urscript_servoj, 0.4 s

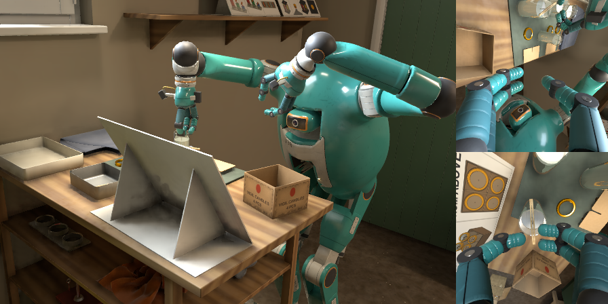R joints 115 44 -68 74 -84 101 21, 573 -83 185, 0 1 -100, -82 -57 -1, 15, tips 0 -17 130, 12 16 130, -12 16 131. L joints 101 82 -50 107 -44 73 -31, 441 116 302, -5 -71 -70, 12 -70 71, 26, tips 0 23 145, 12 -21 147, -12 -21 147. Torso joints 417. Base. Camera 1279 912 546, -63 -71 -32, -76 65 4
servoj([2.0073, 0.7688, -1.1808, 1.2866, -1.4634, 1.7547, 0.3689]) # right
rq_move(224) # right
set_thumb([0.000, -0.017, 0.130]) # right
set_index([0.012, 0.016, 0.130]) # right
set_middle([-0.012, 0.016, 0.131]) # right
servoj([1.7643, 1.4357, -0.8711, 1.8754, -0.7744, 1.2667, -0.5350]) # left
rq_move(202) # left
set_thumb([0.000, 0.023, 0.145]) # left
set_index([0.012, -0.021, 0.147]) # left
set_middle([-0.012, -0.021, 0.147]) # left
set_torso([0.417])
set_base([0.000, 0.000, 0.0000])

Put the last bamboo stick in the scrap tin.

servoj([1.9549, 0.7762, -1.1941, 1.3268, -1.4901, 1.7068, 0.3796]) # right
rq_move(223) # right
set_base([0.000, 0.000, 0.0001])
